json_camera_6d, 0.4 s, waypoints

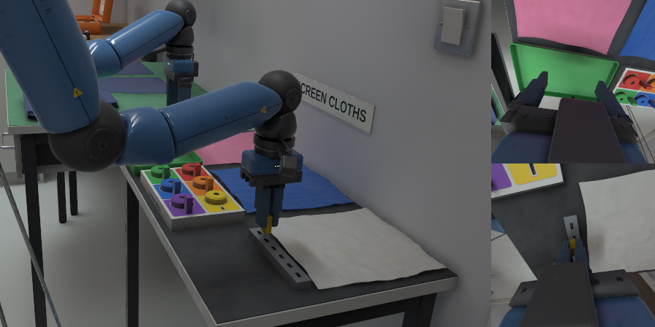R 37 96 958, -7 94 34, 92 -8 39, 11. L -170 -142 1365, -7 94 34, 38 34 -86, 94. Base. Camera 472, 7 -94 -34
{"right": {"position": [0.037, 0.096, 0.958], "rotation": [-0.392, -0.343, 0.854, 0.917, -0.075, 0.391], "gripper": 0.011}, "left": {"position": [-0.170, -0.142, 1.365], "rotation": [0.924, -0.067, 0.376, 0.376, 0.340, -0.862], "gripper": 0.094}, "base": [0.000, 0.000, 0.000]}

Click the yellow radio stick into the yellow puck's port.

{"right": {"position": [0.018, 0.046, 0.968], "rotation": [-0.392, -0.343, 0.853, 0.917, -0.076, 0.391], "gripper": 0.000}, "left": {"position": [-0.170, -0.142, 1.365], "rotation": [0.924, -0.068, 0.376, 0.376, 0.340, -0.862], "gripper": 0.094}, "base": [0.000, 0.000, 0.000]}
